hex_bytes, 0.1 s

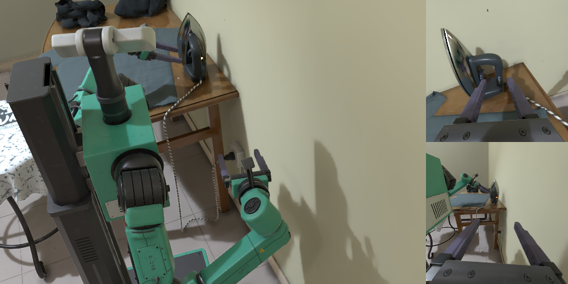R -11 775 883, -16 14 98, 99 5 16, 80. L -207 794 1472, 82 48 31, 21 24 -95, 48. Camera 1661, -6 63 77, 100 10 0

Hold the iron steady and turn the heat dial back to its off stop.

7A78008168008008000007B881882A800800800665
